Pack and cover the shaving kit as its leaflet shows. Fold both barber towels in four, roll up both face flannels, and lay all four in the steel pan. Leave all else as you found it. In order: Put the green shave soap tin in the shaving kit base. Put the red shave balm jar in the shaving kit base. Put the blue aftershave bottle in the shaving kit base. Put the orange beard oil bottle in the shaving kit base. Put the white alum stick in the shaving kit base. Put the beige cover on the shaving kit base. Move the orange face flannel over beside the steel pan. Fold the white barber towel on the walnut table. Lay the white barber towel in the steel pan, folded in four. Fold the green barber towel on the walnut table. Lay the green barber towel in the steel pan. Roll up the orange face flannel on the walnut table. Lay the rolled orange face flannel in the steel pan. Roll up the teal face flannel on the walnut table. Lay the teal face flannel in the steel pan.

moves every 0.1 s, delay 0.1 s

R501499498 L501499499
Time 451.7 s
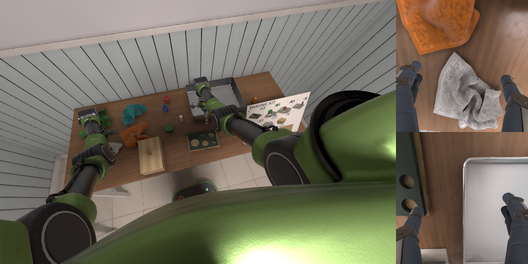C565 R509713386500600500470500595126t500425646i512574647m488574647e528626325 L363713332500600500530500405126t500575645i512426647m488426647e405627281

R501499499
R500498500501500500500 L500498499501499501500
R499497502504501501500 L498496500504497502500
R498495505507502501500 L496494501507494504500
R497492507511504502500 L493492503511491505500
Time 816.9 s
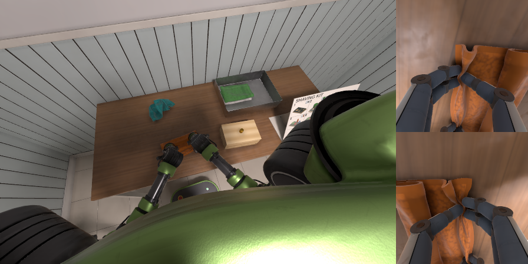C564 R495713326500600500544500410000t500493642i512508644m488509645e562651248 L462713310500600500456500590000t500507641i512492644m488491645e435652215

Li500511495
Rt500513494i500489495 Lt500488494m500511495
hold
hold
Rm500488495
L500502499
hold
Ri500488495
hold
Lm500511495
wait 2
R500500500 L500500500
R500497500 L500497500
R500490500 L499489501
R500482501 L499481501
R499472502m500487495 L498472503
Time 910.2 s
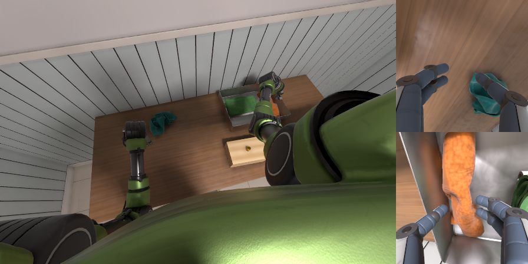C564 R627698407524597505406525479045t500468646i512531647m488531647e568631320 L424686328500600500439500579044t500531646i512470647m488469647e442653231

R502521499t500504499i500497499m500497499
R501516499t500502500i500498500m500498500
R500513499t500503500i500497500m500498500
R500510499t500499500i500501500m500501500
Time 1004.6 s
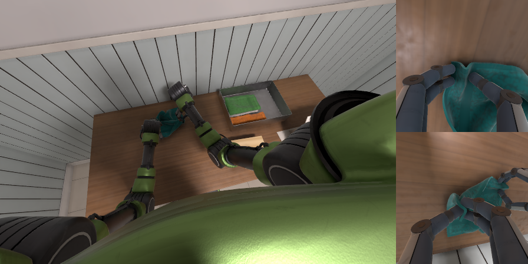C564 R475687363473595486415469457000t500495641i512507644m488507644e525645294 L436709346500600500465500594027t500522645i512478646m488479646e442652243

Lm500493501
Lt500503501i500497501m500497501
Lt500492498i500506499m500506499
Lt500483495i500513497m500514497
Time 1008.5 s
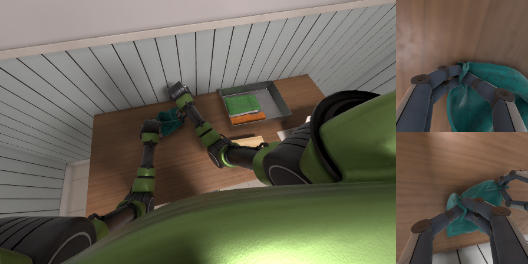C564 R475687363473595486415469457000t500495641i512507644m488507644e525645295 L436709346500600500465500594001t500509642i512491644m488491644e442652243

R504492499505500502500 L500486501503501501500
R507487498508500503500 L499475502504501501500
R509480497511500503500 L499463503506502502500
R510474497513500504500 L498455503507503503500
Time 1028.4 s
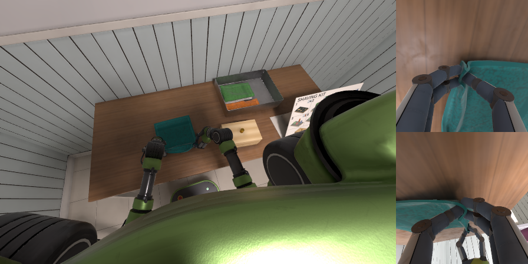C564 R496703326448584484516490402000t500495641i512507644m488506645e556649237 L446705316500600500470500595000t500508643i512491645m488492645e440652214

R501502497 L501502497
hold
hold
hold
hold
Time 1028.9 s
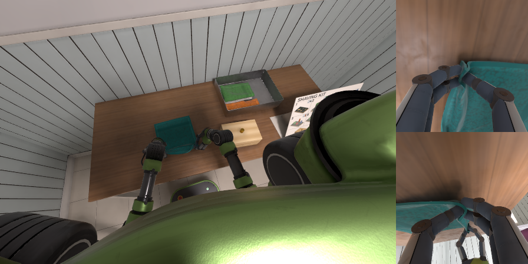C564 R497704325448584484516491402000t500495641i512507644m488506645e557649236 L446706315500600500470500595000t500508643i512491645m488492645e439652212

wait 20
R501502497 L501501497
R502504495 L501504495
R503505493 L502506493
R503505493t500510496i500491497m500490496 L502506493t500486494i500512495m500511495
R503504494t500507498i500494498m500493497 L502504493t500488495i500510496m500510496
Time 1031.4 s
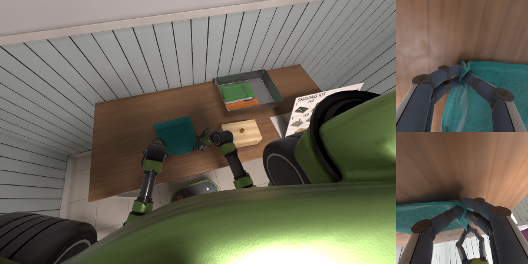C564 R497705324448584484516490402000t500495641i512507644m488506645e557648235 L446707314500600500470500595000t500509643i512491645m488492645e439651211

R502502495t500505498i500495498m500494497 L502502494t500489495i500509496m500509496
R502501496t500502500i500497499m500497499 L502501495t500493497i500506497m500506497
R502500496t500494502i500503500m500503500 L501500496t500502501i500498500m500498500
R502500496t500487503i500510501m500510501 L501500496t500510502i500492501m500491501
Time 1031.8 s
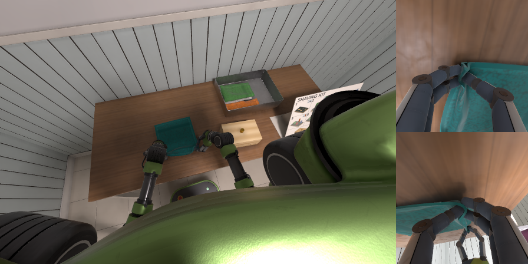C564 R498706323448584484516491402000t500495642i512508645m488507645e557648233 L447708312500600500470500595001t500509643i512491645m488491645e439651210

R502499496t500489503i500508501m500508501 L501500496m500492501
R502499496t500487502i500511501m500512501 L501500496t500514502i500489501m500489501
R502499496t500494501i500505501m500506501 L501499495t500506501i500495501m500495501
R501499496t500492501i500507501m500508501 L501499495t500506500i500494500m500494500
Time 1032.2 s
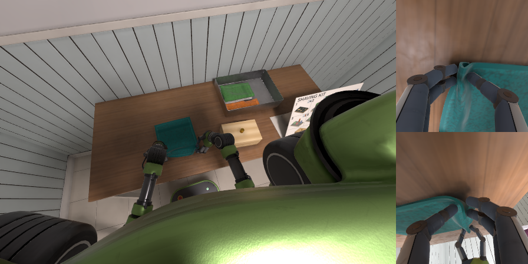C564 R498706322448584484516491402015t500483645i512516646m488516646e558648232 L447708311500600500470500595018t500518645i512483646m488483646e438651209

R501498496t500496500m500504500 L502499495t500503500i500496500m500496500
R501498495t500494500i500506500m500506500 L502499495t500505500i500494500m500494500
R502498495t500497500i500504500m500503500 L502499495i500496500m500496500
R502499495t500494500i500506500m500506500 L501499495t500505500i500495500m500495500
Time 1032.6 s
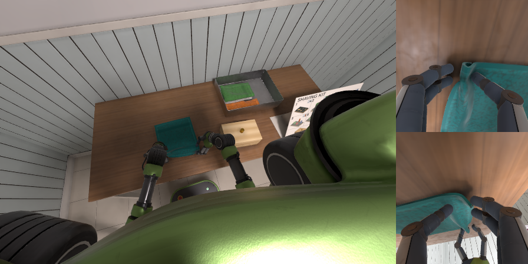C564 R499705320448584484516491402031t500475646i512523647m488524647e558647231 L448708309500600500470500595032t500525645i512476647m488476647e438650207

R502499496t500496500 L501499495i500496500m500496500
hold
hold
hold
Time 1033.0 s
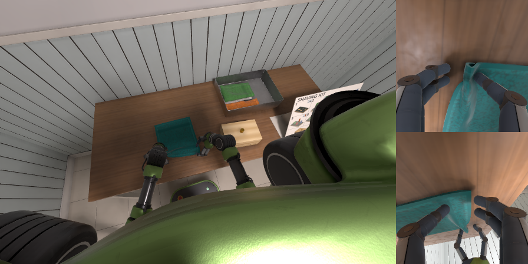C564 R499705319448584484516491402040t500471646i512528647m488528647e558647230 L448708308500600500470500595040t500529645i512472647m488472647e437650206

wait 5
R499499500 L500499500
R499497500501500499500 L501498500
R498493500502499496500 L501495500
R497489500503498493500 L501492500
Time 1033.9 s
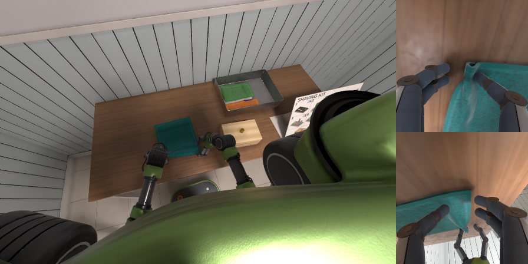C564 R499705320449584484516491402041t500470646i512528647m488529647e558647230 L448707308500600500470500595041t500529645i512471647m488472647e437650206

R496487501505497490500 L502489500
R494486502506496487500 L502487500
R491489502507495485500 L503487500
R488493501507495483500 L504487501
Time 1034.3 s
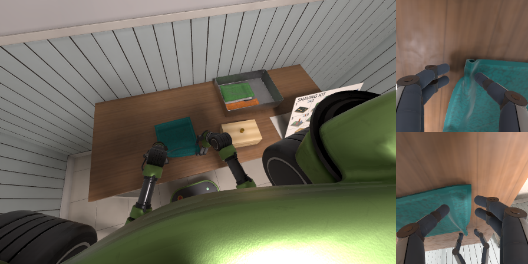C564 R498701320459590487518494402041t500470646i512528647m488529647e562647232 L449704308500600500470500595041t500529645i512471647m488472647e437650207

R486498501507495482500 L506491501
R485500501508494482500 L508494502
R485502501508494482500 L511497503
R485502501507494482500 L512500503
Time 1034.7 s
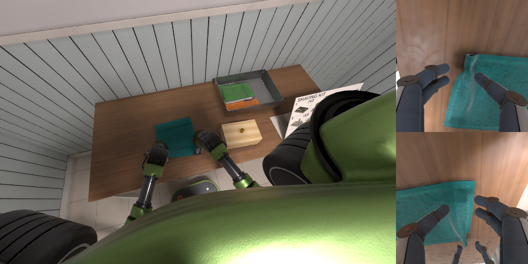C564 R494701321478597492523497403041t500470646i512528647m488529647e565649240 L451701309500600500470500595041t500529645i512471647m488472647e437651208

R486502501507495484500 L512501503
R487501501506495486500 L511502503
R491501500504497490500 L508501502
R494501499503498493500 L506501501
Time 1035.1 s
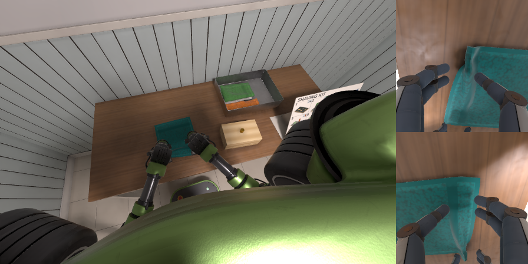C564 R490702321496600499529500404041t500470646i512528647m488529647e563651250 L455702310500600500470500595041t500529645i512471647m488472647e436651210

L503500500
hold
hold
hold
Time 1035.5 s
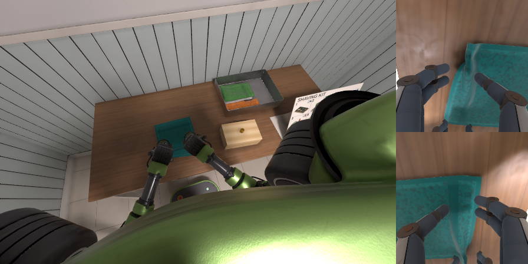C564 R490702321500600500530500405041t500470646i512528647m488529647e563651251 L455702310500600500470500595041t500529645i512471647m488472647e436651211

L500500500
R500501499500501500500 L500500501500501500500t500499500i500501500m500501500
R500502498500503500500 L499501503500504500500t500496499i500504499m500504499
R500504498500504500500 L498502505500506500500t500497500i500503500m500503500
R500506498500505500500 L497504506500508500500t500494499i500505499m500505499
R500508498500504500500 L496506507500508500500t500499500i500502500m500501500
